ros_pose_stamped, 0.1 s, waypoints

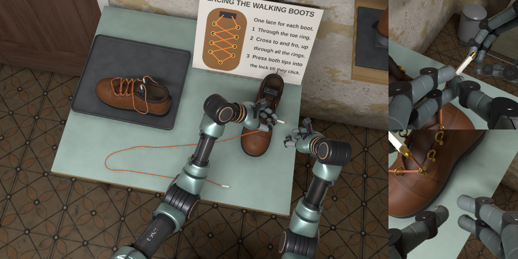R 687 -103 887, 40 40 -83, 70 -72 -1, 8, tips 0 -13 145, 12 12 147, -12 12 146. L 693 -20 936, 36 -70 -62, -85 -52 8, 0, tips 0 4 146, 12 -6 147, -12 -2 147. Base. Camera 131 58 2144, 34 11 -93, 34 -94 1
right_pose: {position: {x: 0.6865, y: -0.1030, z: 0.8874}, orientation: {x: -0.887, y: -0.357, z: -0.271, w: 0.116}}
right_gripper: {position: 0.0083}
right_thumb: {thumb_x: 0.0000, thumb_y: -0.0134, thumb_z: 0.1452}
right_index: {index_x: 0.0115, index_y: 0.0121, index_z: 0.1471}
right_middle: {middle_x: -0.0115, middle_y: 0.0120, middle_z: 0.1462}
left_pose: {position: {x: 0.6935, y: -0.0197, z: 0.9361}, orientation: {x: 0.792, y: -0.426, z: 0.362, w: 0.245}}
left_gripper: {position: 0.0000}
left_thumb: {thumb_x: 0.0000, thumb_y: 0.0041, thumb_z: 0.1463}
left_index: {index_x: 0.0115, index_y: -0.0062, index_z: 0.1474}
left_middle: {middle_x: -0.0115, middle_y: -0.0019, middle_z: 0.1470}
base: {forward: 0.0000, left: 0.0000, turn_left: 0.000}

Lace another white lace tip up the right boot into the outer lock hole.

right_pose: {position: {x: 0.6860, y: -0.1066, z: 0.8860}, orientation: {x: -0.874, y: -0.389, z: -0.277, w: 0.093}}
right_gripper: {position: 0.0082}
right_thumb: {thumb_x: 0.0000, thumb_y: -0.0128, thumb_z: 0.1451}
right_index: {index_x: 0.0115, index_y: 0.0118, index_z: 0.1470}
right_middle: {middle_x: -0.0115, middle_y: 0.0119, middle_z: 0.1458}
left_pose: {position: {x: 0.6829, y: -0.0145, z: 0.9696}, orientation: {x: 0.803, y: -0.320, z: 0.386, w: 0.323}}
left_thumb: {thumb_x: 0.0000, thumb_y: -0.0022, thumb_z: 0.1432}
left_index: {index_x: 0.0115, index_y: -0.0014, index_z: 0.1453}
left_middle: {middle_x: -0.0115, middle_y: 0.0017, middle_z: 0.1454}
base: {forward: 0.0000, left: -0.0002, turn_left: 0.000}
